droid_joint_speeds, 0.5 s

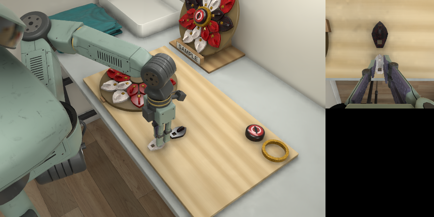R joints -68 106 78 141 70 85 -63, 519 -27 50, 0 0 -100, -18 -98 0, 19. Torso joints 590. Base. Camera 95 -487 787, 49 51 -71, 71 -70 -2

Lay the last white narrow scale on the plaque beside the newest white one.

[0.00, -0.01, 0.03, 0.01, 0.02, -0.01, -0.01, 0.95, 0.000, 0.000, 0.000, 0.000]
